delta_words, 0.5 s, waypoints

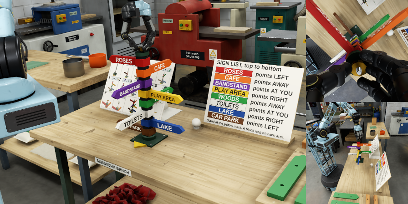R -72 292 1415, 4 100 0, 99 -4 15, 24, tips 0 -21 175, 30 13 175, 0 26 179, -30 12 175. Base. Camera 711, -3 36 93, 100 7 0

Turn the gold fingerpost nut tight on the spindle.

R up 1 away 4 cw 54 close 15t500510497i500500500m500484495r500500500 B500500500
